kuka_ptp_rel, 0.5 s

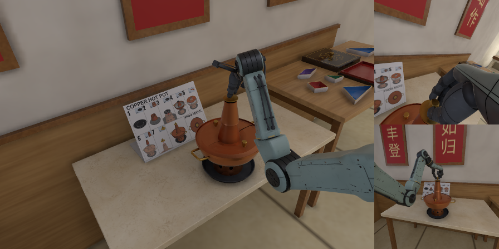R joints -7 40 108 -22 -102 40, 758 30 407, 32 13 -94, 74 -66 16, 12, tips 20 38 149, 31 70 150, 8 69 149, -13 52 67. Torso joints 619. Base. Camera -84 457 911, 79 -22 -57, -31 -95 -6

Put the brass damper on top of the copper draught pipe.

PTP_REL {A1 -0.03, A2 -0.97, A3 -0.12, A4 0.05, A5 0.99, A6 0.43}
GRIP(0.0)
